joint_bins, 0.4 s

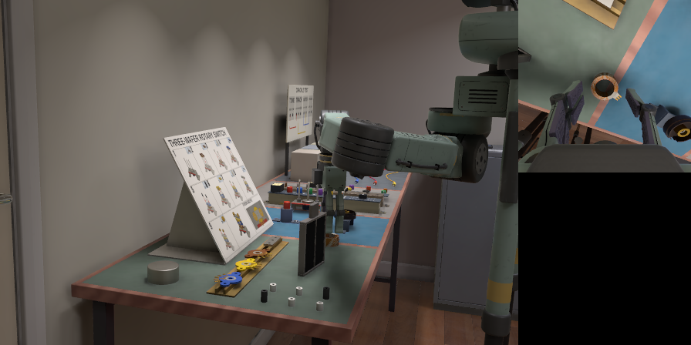R joints -78 96 80 144 78 91 78, 509 26 807, 0 0 -100, 58 -81 0, 71. Torso joints 577. Base. Camera 35 1279 1141, 47 -87 -16, -88 -48 2

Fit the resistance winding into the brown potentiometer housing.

129 124 140 130 140 124 127 86 128 128 128 128
